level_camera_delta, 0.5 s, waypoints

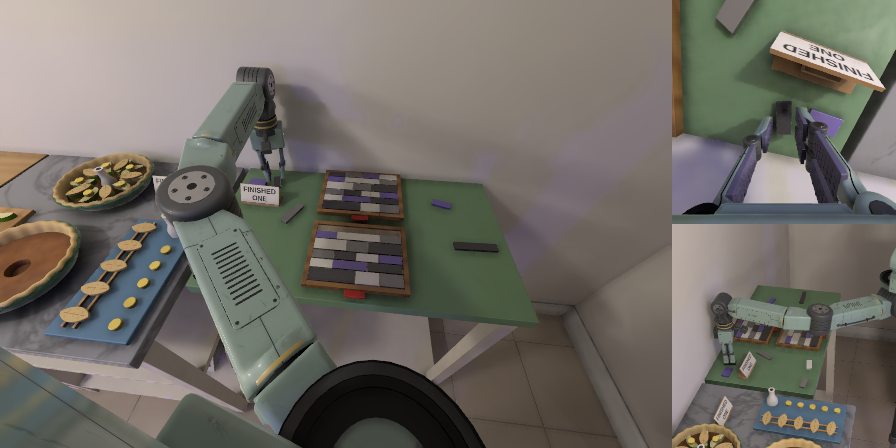R -181 472 629, 0 100 -1, -99 0 -15, 29. Base. Head 22 48. Camera 1314, 0 74 67, 100 0 0

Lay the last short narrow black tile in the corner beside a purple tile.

R500520501501500500500 B500500500
